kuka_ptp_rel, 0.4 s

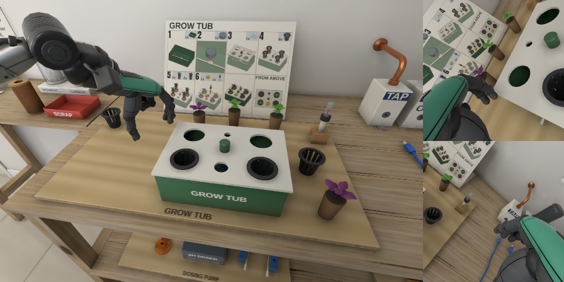R joints 43 110 6 122 107 -80 33, 398 -329 292, 0 0 -100, 100 0 0, 96, tips 15 -12 123, 21 106 124, 4 106 125, -13 107 122, -28 104 102. L joints 90 63 -65 114 80 -69 12, 531 178 132, 7 4 -100, -79 61 -4, 68, tips 15 -5 125, 24 -88 125, 6 -88 125, -10 -40 66, -22 -39 60. Torso joints 194. Base. Head 6 29. Camera 173 9 391, 77 9 -63, 10 -100 -2

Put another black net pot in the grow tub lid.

R: PTP_REL {A1 -0.06, A2 0.04, A3 0.08, A4 -0.02, A5 0.03, A6 0.01, A7 0.00}
L: PTP_REL {A1 -1.32, A2 0.14, A3 0.65, A4 -11.40, A5 -3.13, A6 1.28, A7 0.95}
L: GRIP(68.3)
